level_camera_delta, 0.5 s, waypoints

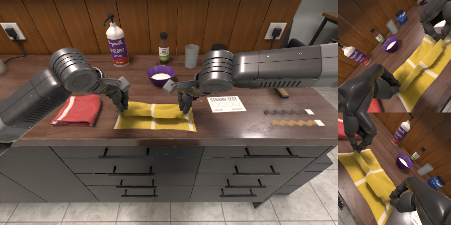R 53 372 397, 0 100 0, -34 0 94, 0, tips 15 41 124, 23 50 126, 7 47 124, -10 43 56, -22 42 51. L -157 370 405, -1 100 1, -30 0 -95, 0, tips 13 -41 125, 24 -48 125, 5 -50 126, -10 -43 56, -22 -42 51. Base. Head 0 39. Camera 1331, 0 70 72, 100 0 0

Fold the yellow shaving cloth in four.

R500511480494500498500t504528486i496483492m497490494r500500500l500500500 L498512480494500502500t505470486i495513494m500515492r500500500l501501501 B500499500
